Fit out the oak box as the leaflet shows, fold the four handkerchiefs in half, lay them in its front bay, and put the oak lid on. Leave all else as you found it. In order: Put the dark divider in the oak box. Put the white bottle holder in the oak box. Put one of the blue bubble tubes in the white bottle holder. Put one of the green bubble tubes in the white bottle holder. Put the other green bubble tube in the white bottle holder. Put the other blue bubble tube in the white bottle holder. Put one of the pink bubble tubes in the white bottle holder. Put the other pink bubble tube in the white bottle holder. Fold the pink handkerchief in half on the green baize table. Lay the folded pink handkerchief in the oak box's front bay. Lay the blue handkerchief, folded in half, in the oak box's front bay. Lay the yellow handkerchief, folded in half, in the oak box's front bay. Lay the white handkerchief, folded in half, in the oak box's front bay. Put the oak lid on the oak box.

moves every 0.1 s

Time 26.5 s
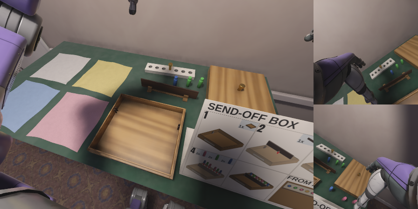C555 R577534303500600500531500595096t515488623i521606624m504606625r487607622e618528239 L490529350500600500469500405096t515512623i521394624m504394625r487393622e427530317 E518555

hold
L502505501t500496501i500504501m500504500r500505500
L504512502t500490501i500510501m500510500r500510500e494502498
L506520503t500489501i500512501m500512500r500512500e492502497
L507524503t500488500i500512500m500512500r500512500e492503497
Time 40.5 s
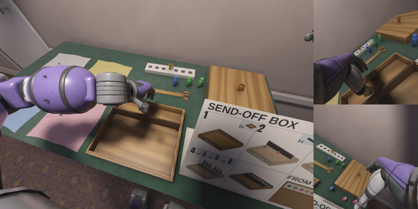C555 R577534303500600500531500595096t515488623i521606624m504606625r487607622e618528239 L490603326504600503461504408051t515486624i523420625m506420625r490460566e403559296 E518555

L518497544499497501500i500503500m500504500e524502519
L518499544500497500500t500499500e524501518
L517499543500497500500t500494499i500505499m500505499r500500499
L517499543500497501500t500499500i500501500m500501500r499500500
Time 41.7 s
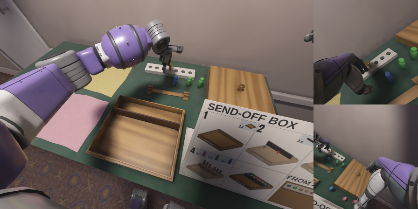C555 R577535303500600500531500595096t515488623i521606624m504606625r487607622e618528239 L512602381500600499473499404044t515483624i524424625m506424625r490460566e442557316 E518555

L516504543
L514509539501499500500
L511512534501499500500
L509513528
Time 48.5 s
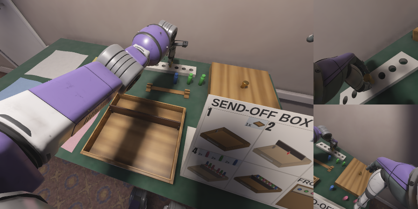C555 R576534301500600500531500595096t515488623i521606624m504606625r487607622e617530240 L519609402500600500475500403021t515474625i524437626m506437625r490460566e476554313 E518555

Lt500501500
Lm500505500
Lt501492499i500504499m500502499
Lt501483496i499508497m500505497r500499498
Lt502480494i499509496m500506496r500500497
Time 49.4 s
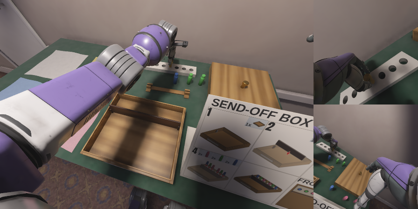C555 R576534301500600500531500595096t515488623i521606624m504606625r487607622e617530240 L519609402500600500475500403017t515472625i524438626m506442625r490460561e476554313 E518555

Li498512496r500500497
Lt502480494
L500500500i498513496r500499497
L500496500t502479493m500508496
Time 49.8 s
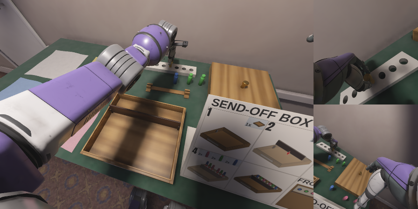C555 R576534301500600500531500595096t515488623i521606624m504606625r487607622e617530240 L519609402500600500475500403017t515472625i525438626m506442625r490459558e476554313 E518555

L500491499r500499498
L500487500t502477492i497514495r500499499
L500487500t503476492i496515495m500509496r500499499
L500485500r500499499
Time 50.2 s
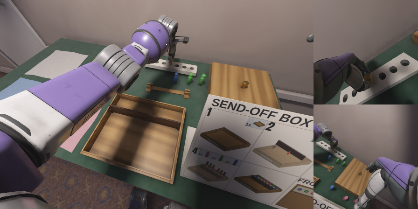C555 R576534301500600500531500595096t515488623i521606624m504606625r487607622e617530240 L519605401500600500475500403016t515471624i525438626m506442625r490458556e475555313 E518555

L500485500
L500480500
L500475500
L500471499
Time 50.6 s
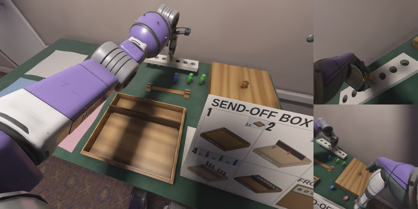C555 R576534301500600500531500595096t515488623i521606624m504606625r487607622e617530240 L519596401500600500475500403016t515471625i524438626m507442625r490457556e474553314 E518555

L500471497
L496476490
L492481481
L488491472
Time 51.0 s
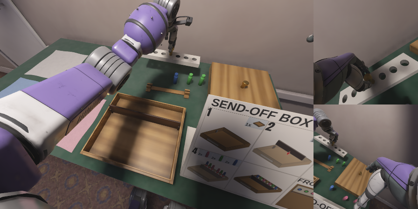C555 R576534301500600500531500595096t515488623i521606624m504606625r487607622e617530240 L517586396500600500475500403016t515471625i524438626m507442625r490457556e468556314 E518555

L486497467500501500500
L485500465
L485500465500501500500
L485501464499501500500e474522489
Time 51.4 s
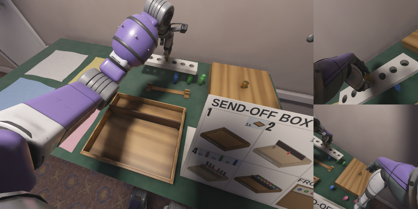C555 R576534301499600500531500595096t515488623i521606624m504606625r487607622e617530240 L511586381500600501474501403016t515471625i524438626m507442625r490457556e457569310 E518555

L486501465499501500500e475518489
L486501465499501500500
L486500464499501500500
L485501464499501500500
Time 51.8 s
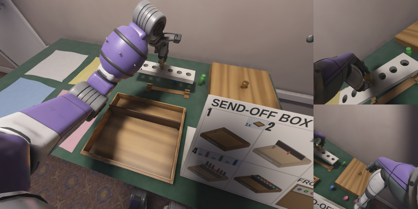C555 R576534301500600500531500595096t515488623i521606624m504606625r487607622e617530240 L505586367500600501473501404016t515471625i524438626m507442625r490457556e447577305 E518555

L486501464
L486501465499501500500
L487501466
L487502465499501500500
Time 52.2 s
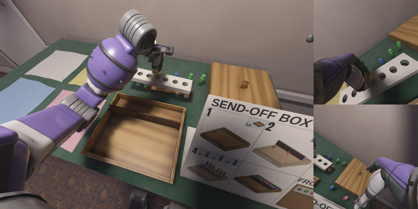C555 R576534301500600500531500595096t515488623i521606624m504606625r487607622e617530240 L499587352500600501472501404016t515471625i524438626m507442625r490457556e440583299 E518555

L487502464
L487502465499501501500
L487503464
L488503464
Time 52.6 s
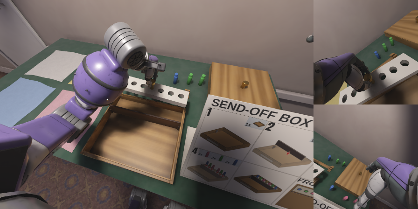C555 R576534301500600500531500595096t515488623i521606624m504606625r487607622e617530240 L494588337500600501471501404016t515471625i524438626m507442625r490457556e433587293 E518555

L488502465i497516494m499508497e484506486
L490502471499501500500e480500491
L492504476e479497494
L495507486e485499495
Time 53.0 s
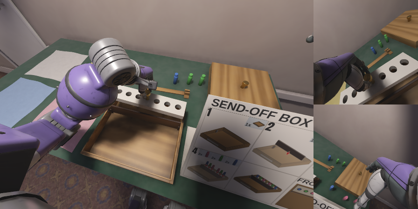C555 R576534301500600500531500595096t515488623i521606624m504606625r487607622e617530240 L490590325500600501470501405016t515471624i524438626m506442625r490457556e425588288 E518555

L498509495e491501494
L500507499
hold
hold
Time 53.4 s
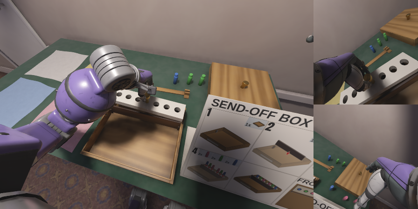C555 R576534301500600500531500595096t515488623i521606624m504606625r487607622e617530240 L489592325500600500470500405016t515471624i524438626m506442625r490457556e423588286 E518555

hold
L498500500501499499500
L497501501501498498500
L497502501501498499500
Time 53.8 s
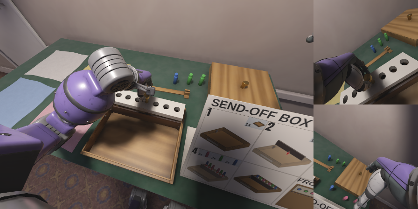C555 R576534301500600500531500595096t515488623i521606624m504606625r487607622e617530240 L489593325501600501472501404016t515471624i524438626m506442625r490457556e422589285 E518555

L498502501501499499500
L498504500501499499500
L499505500
L500506500
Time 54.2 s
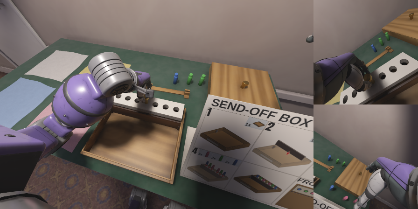C555 R576534301500600500531500595096t515488623i521606624m504606625r487607622e617530240 L488595325502600502473503404016t515471624i524438626m506442625r490457556e420589283 E518555

L500506500
hold
hold
hold
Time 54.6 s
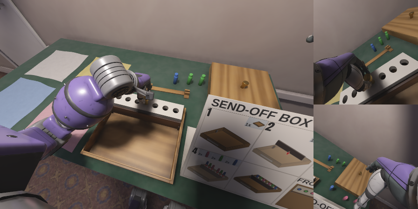C555 R576534301500600500531500595096t515488623i521606624m504606625r487607622e617530240 L488596325502600502473503404016t515471624i524438626m506442625r490457556e420590282 E518555

L500503500
L500506500
L500507500
L500507499
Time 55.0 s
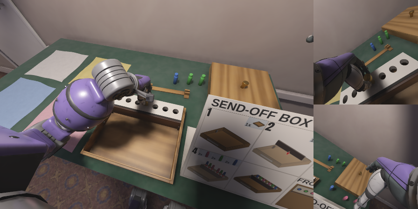C555 R576534301500600500531500595096t515488623i521606624m504606625r487607622e617530240 L488599325502600502473503404016t515471624i524438626m506442625r490457556e419590281 E518555

L501508499
L500507500
L500507500
L500507500
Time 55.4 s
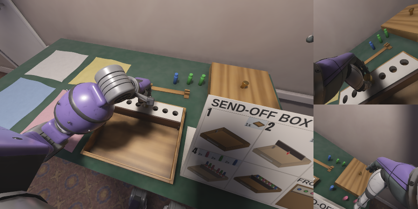C555 R576534301500600500531500595096t515488623i521606624m504606625r487607622e617530240 L488602325502600502473503404016t515471624i524438626m506442625r490457556e418591279 E518555

L500507500
L500506500
L500507500
L500508500i497517493
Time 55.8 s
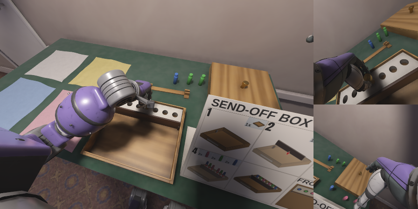C555 R576534301500600500531500595096t515488623i521606624m504606625r487607622e617530240 L488605325502600502473503404016t515471624i524438626m506442625r490457556e417591277 E518555

L500507500
L500505500
L500503500
hold
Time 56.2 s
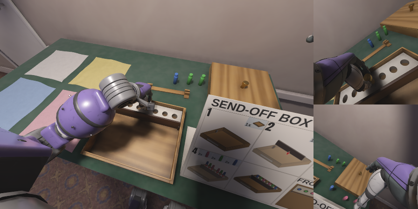C555 R576534301500600500531500595096t515488623i521606624m504606625r487607622e617530240 L488607325502600502473503404016t515471625i525439626m506442625r490457556e417592275 E518555

hold
L500501499t502482495i497513496m500505498
Lt501494499i499504499m500502499
Lt500501500i500499500m500499500
Lt500501500i500499500m500499500
Lt500502500i500499500m500498500
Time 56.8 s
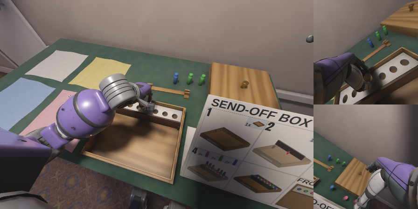C555 R576534301500600500531500595096t515488623i521606624m504606625r487607622e617530240 L488607325502600502473503404020t515473625i525436626m506441625r490457556e417592275 E518555

Lt500502500i500498500m500498500
L500500500500500501500t500505500i500494500m500492500r500501502
Lt500507500i499491499m500489500r500501505
Lt500503500i499494499r500501505
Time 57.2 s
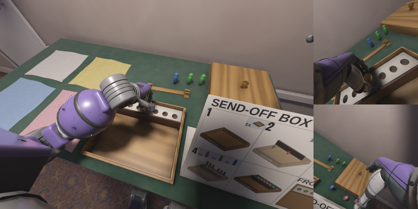C555 R576534301500600500531500595096t515488623i521606624m504606625r487607622e617530240 L488608325501600502473502404033t515479625i525429626m506432625r490458559e417592275 E518555

Lr500501506
Li499500500r500501505
Lt500499500r500501504
hold
Lr500500501
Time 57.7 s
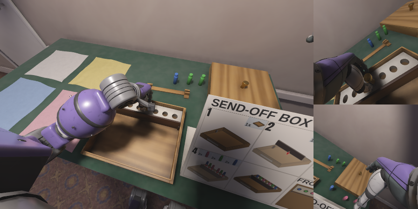C555 R576534301500600500531500595096t515488623i521606624m504606625r487607622e617530240 L488607325501600502473502404034t515478625i524428625m506429625r490460566e417592275 E518555

Lr500500501
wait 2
L500493500
L500486500
L500481501
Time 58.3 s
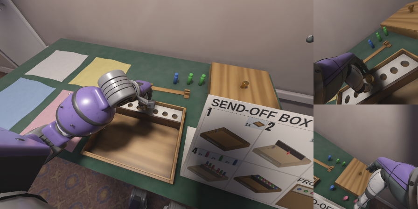C555 R576534301500600500531500595096t515488623i521606624m504606625r487607622e617530240 L488604325501600502473503404034t515478625i524428625m506429625r490460566e418592277 E518555

L501479501
L504480504500501500500
L508482509
L514490518500501500500
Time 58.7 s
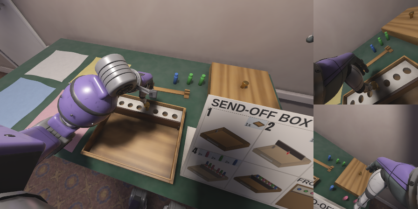C555 R576534301500600500531500595096t515488623i521606624m504606625r487607622e617530240 L490596328501600502472503404034t515478625i524428625m506429625r490460566e422590283 E518555

L520497525499502500500
L525500531499503500500
L528500534500503500500
L529500535500503500500e526491522
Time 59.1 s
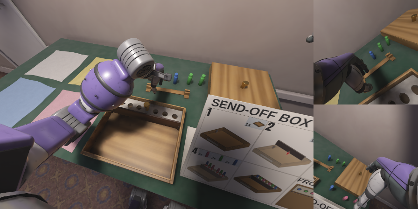C555 R576534301500600500531500595096t515488623i521606624m504606625r487607622e617530240 L501596341501600501468501405034t515478625i524428625m506429625r490460566e433588291 E518555

L529500536500503500500e526489521
L530500537500503500500e528488519
L530501536
L530501536501502500500
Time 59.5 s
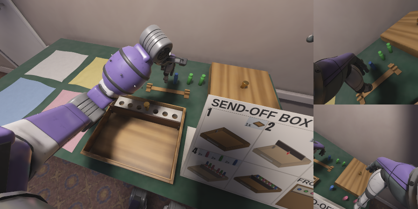C555 R576534301500600500531500595096t515488623i521606624m504606625r487607622e617530240 L514596356500600500465500406034t515478625i524428625m506429625r490460566e445583300 E518555

L528501534501503500500
L523502529500503500500
L518504525
L512509520
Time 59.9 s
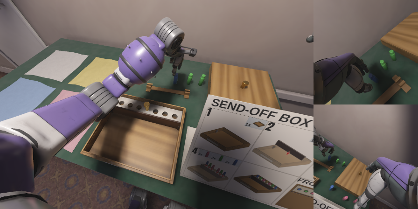C555 R576534301500600500531500595096t515488623i521606624m504606625r487607622e617530240 L523597368500600499461499408034t515478625i524428625m506429625r490460566e456577305 E518555

L508513516
L505515511
L502515508
L501514504
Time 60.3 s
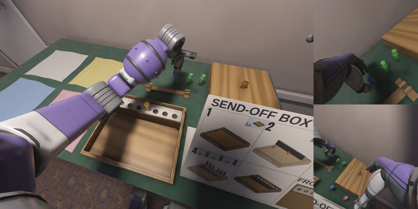C555 R576534301500600500531500595096t515488623i521606624m504606625r487607622e617530240 L525603372500600500462500408034t515478625i524428625m506429625r490460566e459577305 E518555

L501513501
L500512500
L500511500
hold
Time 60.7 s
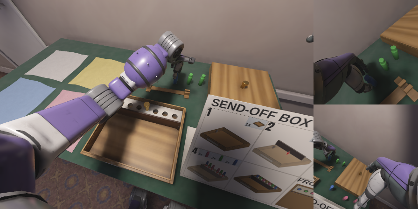C555 R576534301500600500531500595096t515488623i521606624m504606625r487607622e617530240 L525608372500600500462500408034t515478625i524428625m506429625r490460566e459578304 E518555

L500502500
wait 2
Lt500493500i500505500m500505500
hold
Li500505500m500505500
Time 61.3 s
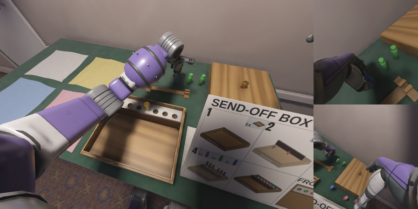C555 R576534301500600500531500595096t515488623i521606624m504606625r487607622e617530240 L525608372500600500462500408024t515472625i524433625m506433625r490460566e459579304 E518555

Lt500494500i500505500m500505500
Lt500495500i500505500m500505500
Lt500494500i500506500m500505500
Lt500494500i500506500m500505500
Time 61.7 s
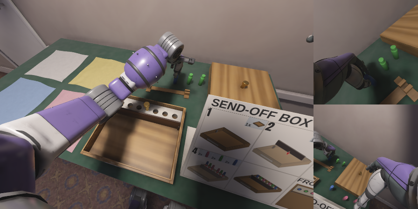C555 R576534301500600500531500595096t515488623i521606624m504606625r487607622e617530240 L525608372500600500462500408013t515467625i524438626m506439625r490460566e459579304 E518555

Lt500496500i500506500m500505500
Lt500499499i500500499m500505499
Lt501494498i499503499m500501499
Lt501488496i499505498m500502498r500500498
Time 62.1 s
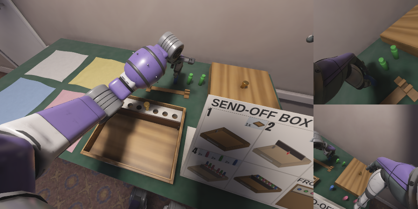C555 R576534301500600500531500595096t515488623i521606624m504606625r487607622e617530240 L525608372500600500462500408011t515467625i524439626m506441625r490460566e459578304 E518555

Lt501487497r500500497
Lt501489497i499506498m500503498
Lm500504498r500500497
Li499507498r500500497
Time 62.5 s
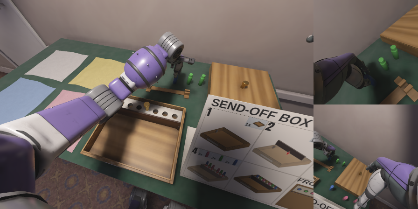C555 R576534301500600500531500595096t515488623i521606624m504606625r487607622e617530240 L525608372500600500462500408010t515465625i524439626m506441625r490460562e459579304 E518555

hold
Lr500500497
L500497500t502489497i498507498
L500490500r500499497
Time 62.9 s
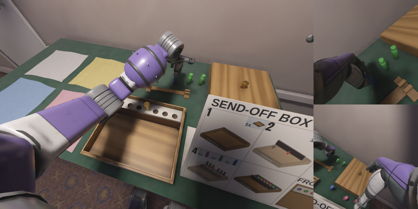C555 R576534301500600500531500595096t515488623i521606624m504606625r487607622e617530240 L525607372500600500462500408010t515465625i524440626m506441625r490460559e459578304 E518555

L500483500
L500478500m500505499r500499498
L500475500i499508497r500499499
L500475500500501500500t502488496m500505498
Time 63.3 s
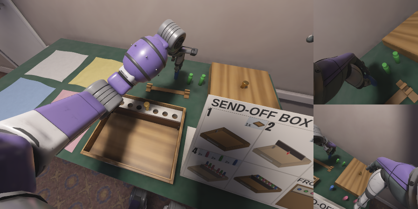C555 R576534301500600500531500595096t515488623i521606624m504606625r487607622e617530240 L525598372500600500461500408009t515465625i524440626m506441625r490458557e459576306 E518555

L497477498r500499499
L491480495500500500500
L483484490500499500500e483500502
L474492485
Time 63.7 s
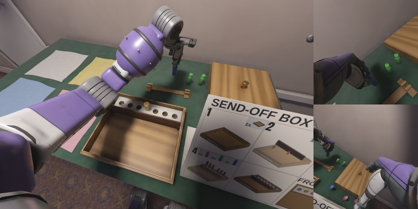C555 R576534301500600500531500595096t515488623i521606624m504606625r487607622e617530240 L520590369500600500462500408009t515465625i525440625m506441625r490457556e456574307 E518555

L467498481500499500500t502487496i498508498
L461500478499498500500
L459501476
L458501476
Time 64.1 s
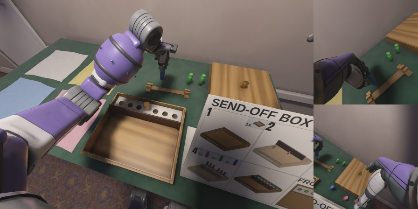C555 R576534301499600500531500595096t515488623i521606624m504606625r487607622e617530240 L504590360501600500463500407009t515465625i525440626m506441625r490457556e442579303 E518555

L459500476500499500500
L459500476500498500500
L459501476499498501500
L459501476499498501500
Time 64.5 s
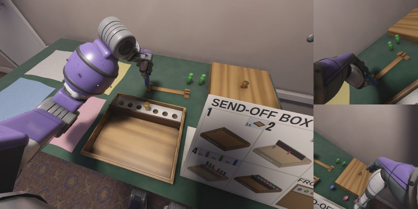C555 R576534301499600500531500595096t515488623i521606624m504606625r487607622e617530240 L486590350500600500466501406009t515465625i525440626m506441625r490457556e425582295 E518555

L460501477
L459500477500498500500
L460500477
L463500478499499500500
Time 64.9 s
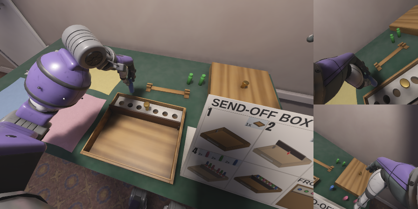C555 R576534301499600500531500595096t515488623i521606624m504606625r487607622e617530240 L469590340501600501468501405009t515465625i525440626m506441625r490457556e409581283 E518555

L467501481499499501500
L474503485
L480507489
L488510493500499500500
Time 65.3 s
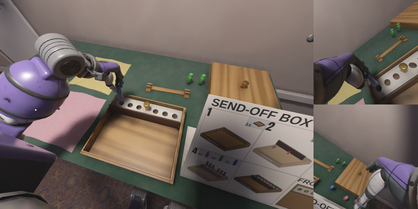C555 R576534301499600500531500595096t515488623i521606624m504606625r487607622e617530240 L459592334500600500469500405009t515465625i525440626m506441625r490457556e398579272 E518555

L493513497
L498515499
L500516500
L500514500
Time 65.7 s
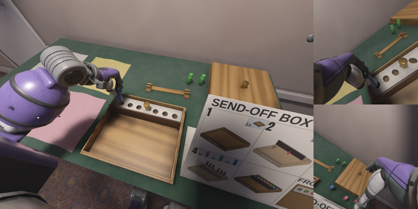C555 R576534301500600500531500595096t515488623i521606624m504606625r487607622e617530240 L458597333500600501469501405009t515465625i525440626m506441625r490457556e397580267 E518555

L500509500
hold
L500501500
hold
hold
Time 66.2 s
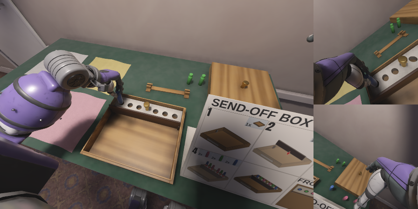C555 R576534301500600500531500595096t515488623i521606624m504606625r487607622e617530240 L458600333500600501469501405009t515465625i525440626m506441625r490457556e397581266 E518555

L501500499
L501501498
L501503499
L501505500
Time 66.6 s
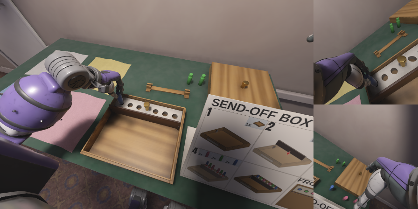C555 R576534301500600500531500595096t515488623i521606624m504606625r487607622e617530240 L459601333500600501469501405009t515465625i525440626m506441625r490457556e397581265 E518555

L500507500
L500508500
L500508500
L500507500
